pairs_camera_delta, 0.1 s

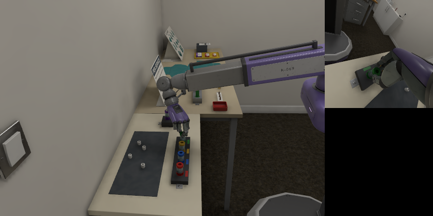R 92 111 1097, 6 89 45, 47 37 -80, 19, tips 14 28 121, 23 62 123, 6 62 123, -8 29 64, -17 31 56. Base. Camera 671, -6 -89 -46

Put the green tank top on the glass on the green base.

position x=-1 y=+1 z=+0 rotation rx=+2.0 ry=+22.8 rz=+12.3 grip=-15 thumb thumb_x=+2 thumb_y=+14 thumb_z=-4 index index_x=-1 index_y=-7 index_z=-2 middle middle_x=+0 middle_y=-7 middle_z=-3 ring ring_x=+0 ring_y=+0 ring_z=-2 little little_x=+1 little_y=+0 little_z=+1 | base forward=+0 left=+0 turn_left=+0.0
